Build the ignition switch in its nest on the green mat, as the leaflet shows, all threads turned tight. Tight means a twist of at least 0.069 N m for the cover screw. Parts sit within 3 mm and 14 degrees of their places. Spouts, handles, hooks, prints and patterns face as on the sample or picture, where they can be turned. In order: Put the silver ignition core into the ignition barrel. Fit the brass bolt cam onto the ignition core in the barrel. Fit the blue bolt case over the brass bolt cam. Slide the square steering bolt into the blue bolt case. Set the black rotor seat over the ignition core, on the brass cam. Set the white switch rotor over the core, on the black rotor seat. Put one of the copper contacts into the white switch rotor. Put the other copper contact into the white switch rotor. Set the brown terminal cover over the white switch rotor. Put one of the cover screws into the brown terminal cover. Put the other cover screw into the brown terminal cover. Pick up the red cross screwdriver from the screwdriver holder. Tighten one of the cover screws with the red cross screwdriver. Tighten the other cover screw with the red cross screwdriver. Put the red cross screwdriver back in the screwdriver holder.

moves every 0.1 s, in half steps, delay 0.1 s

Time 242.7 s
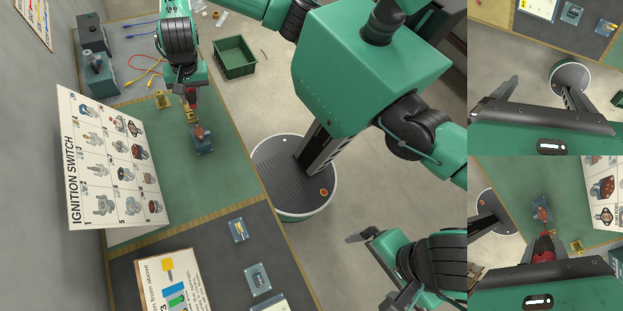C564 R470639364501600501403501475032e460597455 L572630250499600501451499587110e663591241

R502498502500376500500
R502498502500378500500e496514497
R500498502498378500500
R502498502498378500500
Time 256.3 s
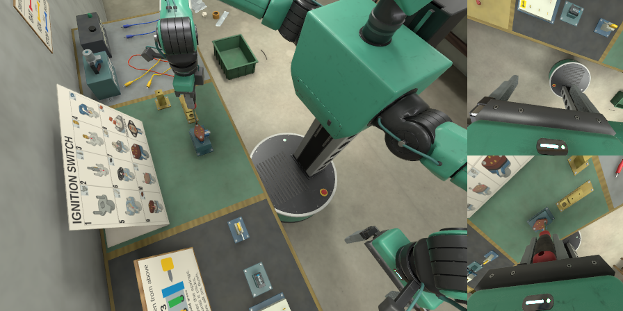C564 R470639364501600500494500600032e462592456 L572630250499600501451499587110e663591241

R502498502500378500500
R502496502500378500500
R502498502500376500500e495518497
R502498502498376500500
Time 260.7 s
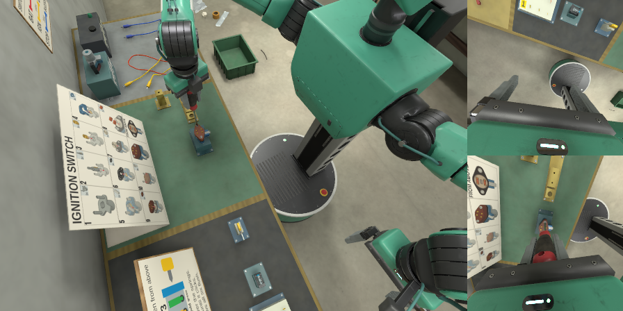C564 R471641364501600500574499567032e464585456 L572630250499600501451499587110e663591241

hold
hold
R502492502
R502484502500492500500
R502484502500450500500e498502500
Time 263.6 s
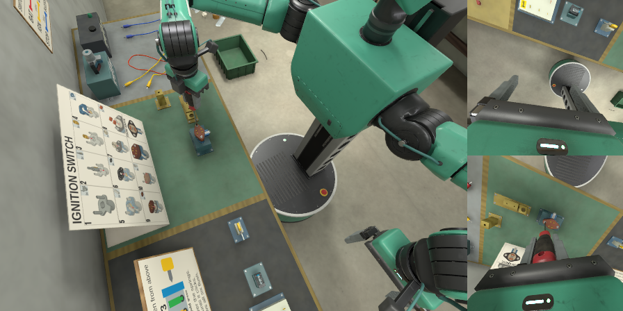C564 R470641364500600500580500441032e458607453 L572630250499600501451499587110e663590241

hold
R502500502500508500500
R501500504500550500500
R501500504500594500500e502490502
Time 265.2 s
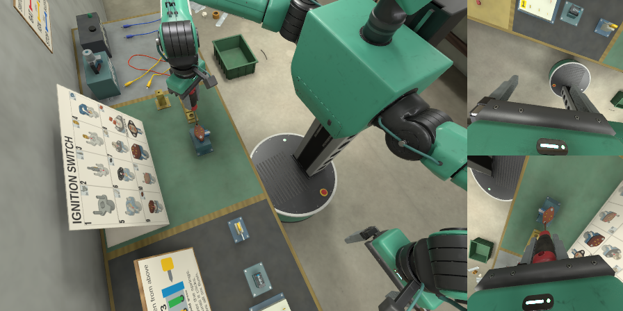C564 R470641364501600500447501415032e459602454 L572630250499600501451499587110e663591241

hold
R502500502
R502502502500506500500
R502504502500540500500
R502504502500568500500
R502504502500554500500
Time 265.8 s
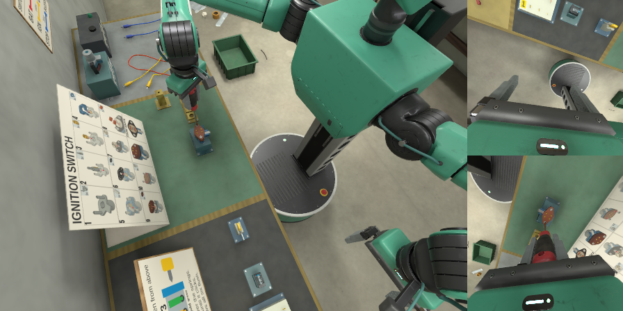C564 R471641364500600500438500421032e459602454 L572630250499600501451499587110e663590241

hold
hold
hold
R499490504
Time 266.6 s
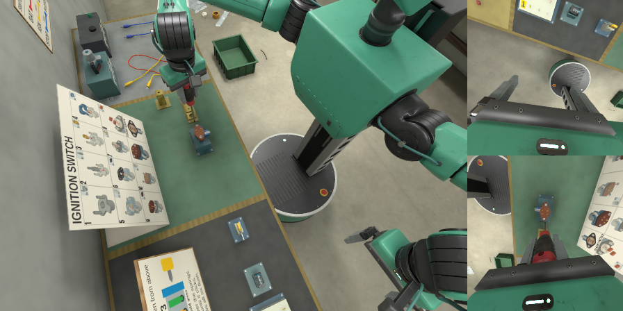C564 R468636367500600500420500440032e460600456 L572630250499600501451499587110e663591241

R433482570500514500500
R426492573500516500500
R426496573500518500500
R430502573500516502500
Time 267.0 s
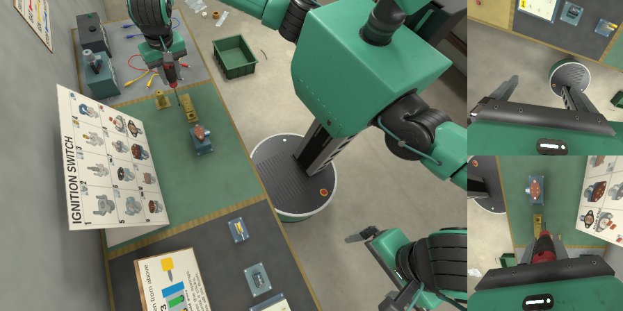C564 R453632381501600500414501449032e463601468 L571630250499600501451499587110e663591241

R430506573500516502500e519512547
R433510570502516500500e517510538
R436516564502516500500e516510534
R448526553500512500500
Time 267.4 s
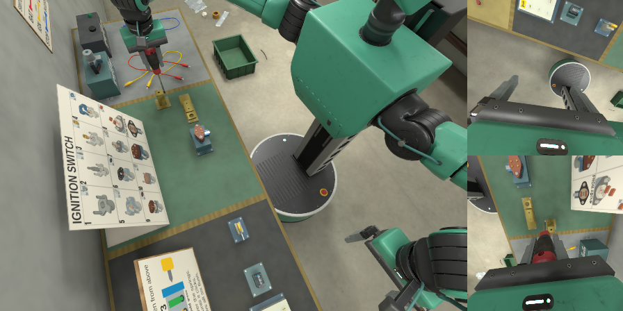C564 R438635396501600500409501459032e468604479 L572630250499600501451499587110e663591241

R463528539500508502500
R481524523
R494518509
R502510500500500500500
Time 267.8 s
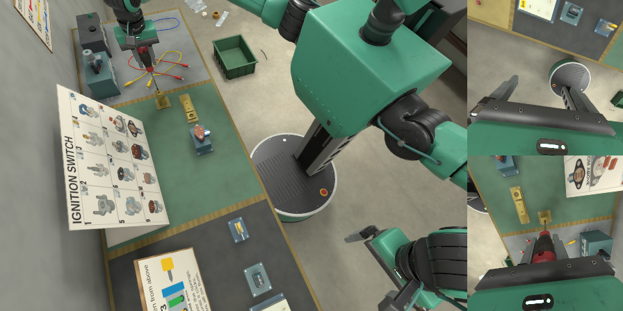C564 R431640403500600500407500464032e470607484 L571630250499600501451499587110e663591241

hold
R502496500
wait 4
R504496499
hold
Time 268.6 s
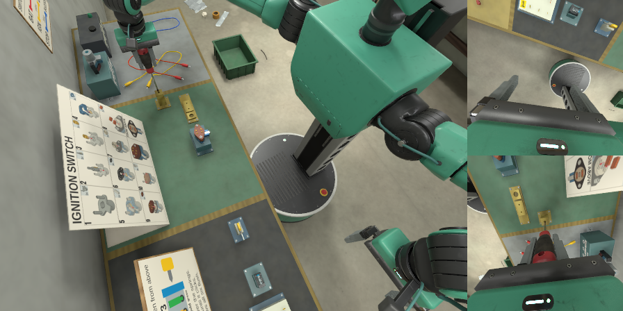C564 R431641403501600500407501464032e470607484 L571630250499600501451499587110e663591241

hold
hold
R502500500
R500502500500498500500
R500504502
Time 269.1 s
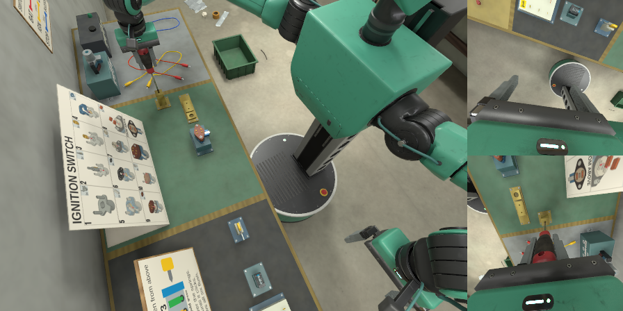C564 R431642402501600500407501464032e470607484 L571630250499600501451499587110e663591241

R502506502
R504506501
R502506500
R502508502
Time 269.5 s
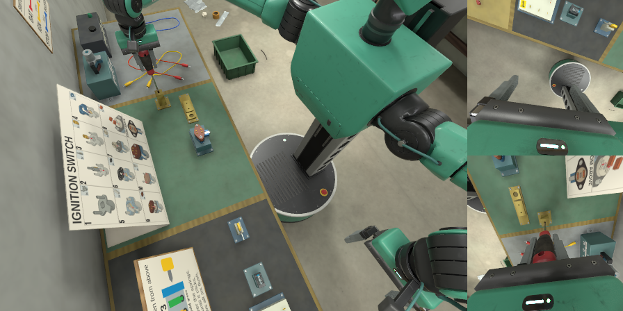C564 R431643402501600500407501463032e470608484 L571630250499600501451499587110e663591241

R502508502
R502506500
hold
hold
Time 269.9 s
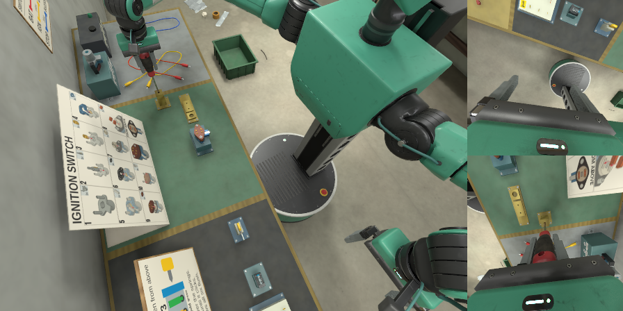C564 R431645402501600500407501463032e470609484 L571630250499600501451499587110e663591241

hold
R502506502
R502518502
R502528502
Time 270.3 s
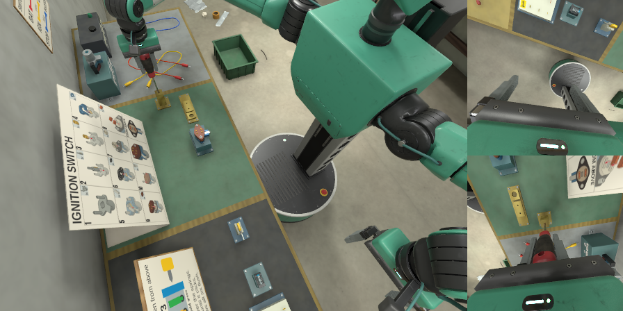C564 R431647402501600500407501463032e470609484 L572630250499600501451499587110e663591241

R502532500
R504534501
R504532501
R502526502
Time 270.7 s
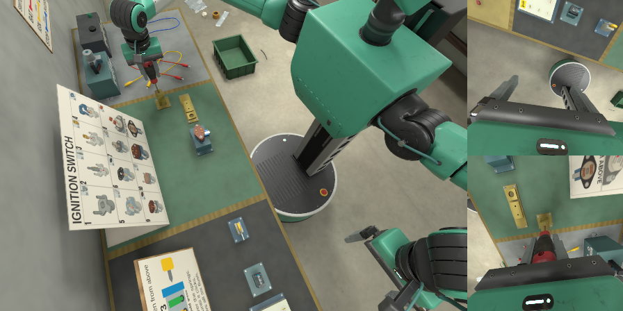C564 R431654402501600500407501463032e470612485 L571630250499600501451499587110e663591241

R502516502
R502506500
hold
hold
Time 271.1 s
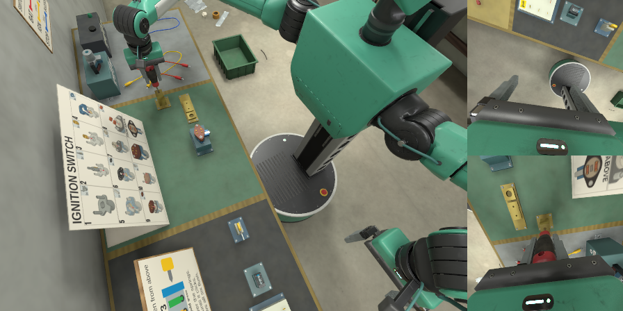C564 R431658402501600500407501463032e470613486 L571630250499600501451499587110e663591241

hold
R502498502500500500515
hold
hold
hold
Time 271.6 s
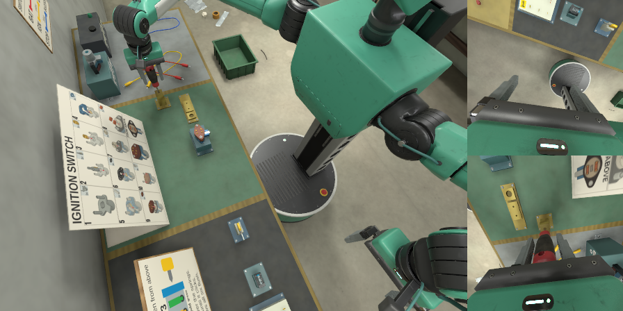C564 R431658402501600500407501463047e470613486 L572630250499600501451499587110e663591241

R502492500500500500533e500490500
R502480500
R502456500
R502432502
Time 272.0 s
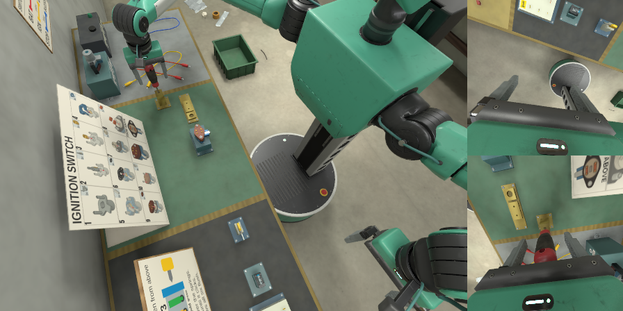C564 R431656402501600500407501463080e470612486 L571630250499600500451499587110e663590241

R502414500
R502410500
R502416500
R502430502e497470485
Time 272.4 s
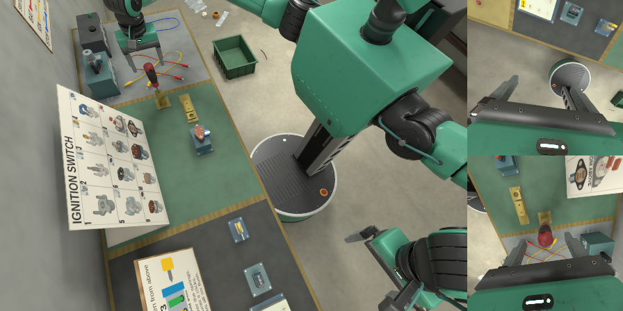C564 R431640402501600500407501463080e470607484 L572630250499600501451499587110e663590241

R502448502
R502464502
R502480500
hold
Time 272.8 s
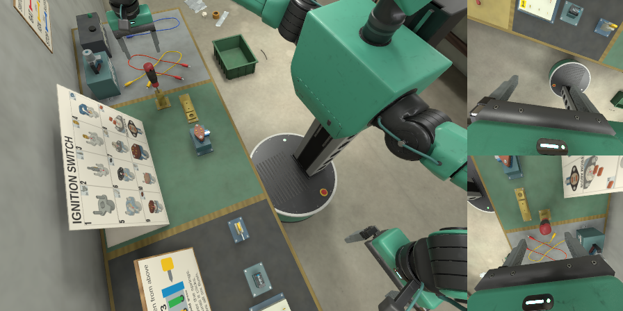C564 R431628402501600500407501463080e469602482 L572630250499600501451499587110e663591241

hold
hold
hold
R502498502
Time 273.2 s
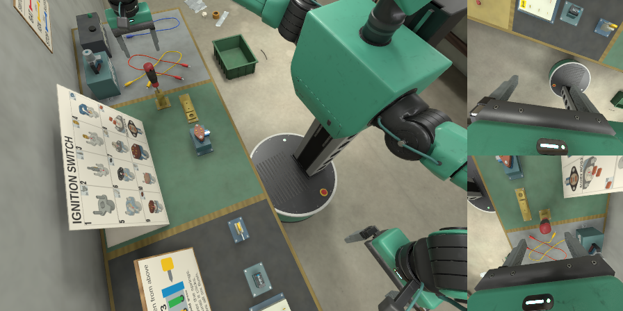C564 R431627402501600500407501463080e469602481 L571630250499600501451499587110e663591241

hold
hold
hold
hold
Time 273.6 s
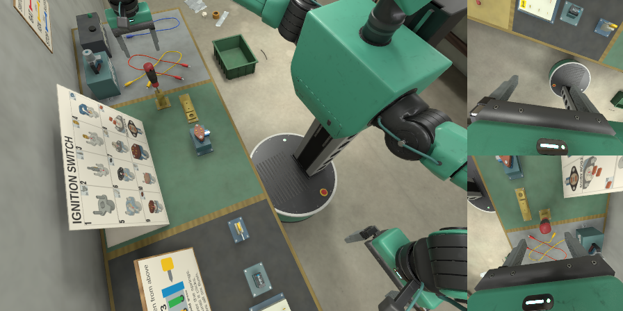C564 R431627403501600500407501463080e469602481 L572630250499600501451499587110e663591241

done
